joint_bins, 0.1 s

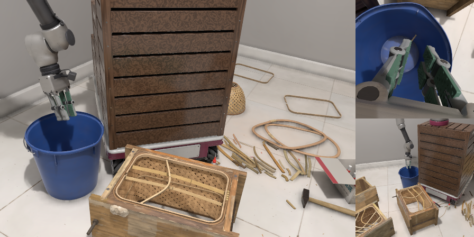R joints 75 96 106 -54 -24 108, 381 -398 349, 29 22 -93, 73 -68 7, 24. Camera 1396 -348 945, -80 29 -52, 30 95 8

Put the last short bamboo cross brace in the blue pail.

112 126 128 143 127 111 53
